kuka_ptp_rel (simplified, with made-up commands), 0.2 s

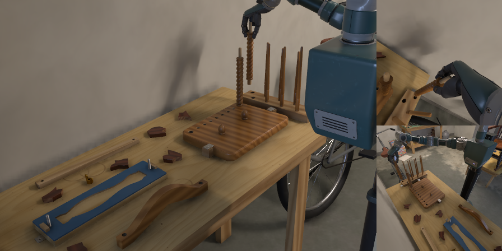R joints 79 62 -57 73 72 -70 7, 657 -426 1091, 7 0 -100, 100 0 7, 19, tips 14 35 125, 22 70 127, 3 69 127, -10 40 66, -21 39 60. Torso joints 696. Base. Camera -337 947 1558, 63 -63 -46, -72 -69 -5

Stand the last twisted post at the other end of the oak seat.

PTP_REL {A1 0.43, A2 -2.38, A3 -0.33, A4 4.17, A5 -3.13, A6 -1.89, A7 6.34}
GRIP(4.2)
